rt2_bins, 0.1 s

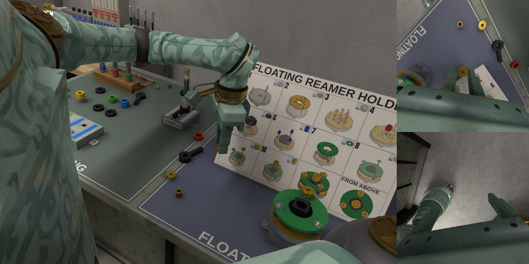R 321 -477 224, 0 0 -100, 0 -100 0, 110. L 411 256 133, -1 0 -100, 4 100 0, 24. Base. Camera 221 -260 526, 21 81 -55, 98 -19 8

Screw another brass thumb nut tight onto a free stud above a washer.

0 128 128 128 128 128 128 0 135 115 130 128 128 142 255 128 128 128
